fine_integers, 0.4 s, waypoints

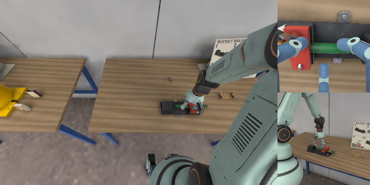R 346 -94 83, -1 0 -100, 48 88 -1, 50, tips 0 -36 147, 27 16 146, -27 16 146. Base. Camera 42 210 698, 54 0 -84, 0 -100 0
34603,-9356,8266,-7686,-30395,106,5032,0,-3635,14741,2743,1600,14638,-2707,1586,14612,0,0,0

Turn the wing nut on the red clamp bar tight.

35298,-12965,8295,-7672,-30431,46,4648,0,-3090,14630,2701,1597,14633,-2671,1665,14603,5,6,0
